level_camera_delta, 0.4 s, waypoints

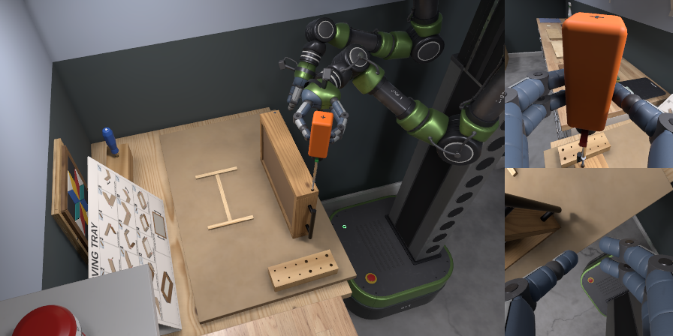R 106 918 1033, -28 96 -8, 23 15 96, 21, tips 0 -20 145, 12 19 147, -12 18 147. L 135 682 660, -10 15 -98, -99 2 10, 35, tips 0 27 145, 12 -25 145, -12 -25 145. Base. Camera 1951, -2 77 64, 100 3 0

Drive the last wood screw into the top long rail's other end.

R500500500500500500499i500500500m500500500 L500509500500500500485t500464484i500529488m500531487 B500500500
